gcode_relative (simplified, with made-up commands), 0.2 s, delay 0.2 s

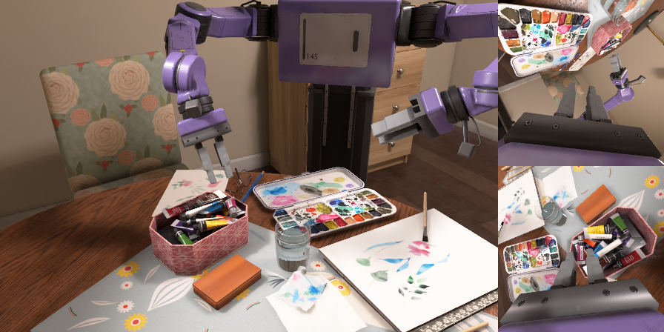R 705 -119 142, 26 41 -88, 62 -77 -17, 23. L 564 173 204, 2 -88 -48, 64 -36 68, 24. Camera 1380 199 549, -83 -31 -46, -33 94 -4

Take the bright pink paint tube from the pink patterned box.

T1 G91 G1 X0.3 Y0.3 Z0.1 A0.2 B0.1 C-0.2 S23.0
T2 G91 G1 X-0.3 Y-0.4 Z-0.3 A-0.2 B-0.2 C-0.3 S23.7
